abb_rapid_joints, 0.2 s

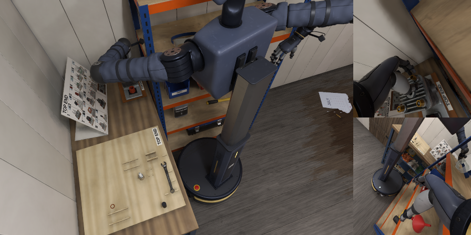R joints 72 143 -118 115 124 -70 -132, 18 -466 242, 0 0 -100, 13 99 0, 96, tips 15 -12 123, 21 106 124, 4 106 125, -13 107 122, -28 104 102. L joints 69 44 -92 87 47 -45 50, 622 208 187, -1 0 -100, -98 19 1, 29, tips 15 -25 125, 24 -69 125, 6 -69 125, -10 -40 66, -21 -39 60. Torso joints 930. Base. Camera -430 560 1135, 47 -30 -83, -59 -81 -4
T_ROB_R: MoveAbsJ [71.9,143.0,-117.5,115.5,123.7,-69.9,-131.8], vmax, fine, tool0;
T_ROB_R: g_MoveTo 96.0;
T_ROB_R: Set_thumb [15.0,-12.0,123.1];
T_ROB_R: Set_index [21.1,105.7,124.2];
T_ROB_R: Set_middle [4.0,106.2,125.3];
T_ROB_R: Set_ring [-12.5,106.7,121.6];
T_ROB_R: Set_little [-28.1,104.4,102.2];
T_ROB_L: MoveAbsJ [69.0,43.9,-92.0,87.0,47.1,-45.2,50.0], vmax, fine, tool0;
T_ROB_L: g_MoveTo 29.1;
T_ROB_L: Set_thumb [15.5,-24.7,124.8];
T_ROB_L: Set_index [23.9,-68.8,125.3];
T_ROB_L: Set_middle [6.4,-68.8,125.3];
T_ROB_L: Set_ring [-10.1,-39.9,66.0];
T_ROB_L: Set_little [-21.1,-39.2,59.7];
Set_torso [930.0];
Set_base [0.0,0.0,0.0];

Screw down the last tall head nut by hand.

T_ROB_R: Set_thumb [14.9,-11.9,123.1];
T_ROB_R: Set_index [21.1,105.6,124.3];
T_ROB_R: Set_middle [3.9,106.2,125.3];
T_ROB_L: MoveAbsJ [66.5,41.7,-88.9,88.6,37.3,-56.0,67.9], vmax, fine, tool0;
T_ROB_L: g_MoveTo 29.7;
T_ROB_L: Set_thumb [15.6,-24.4,124.2];
T_ROB_L: Set_index [23.9,-69.7,125.4];
T_ROB_L: Set_middle [6.4,-69.0,125.4];
T_ROB_L: Set_ring [-10.2,-39.9,65.9];
T_ROB_L: Set_little [-20.7,-39.2,59.9];
Set_base [0.0,0.1,0.0];
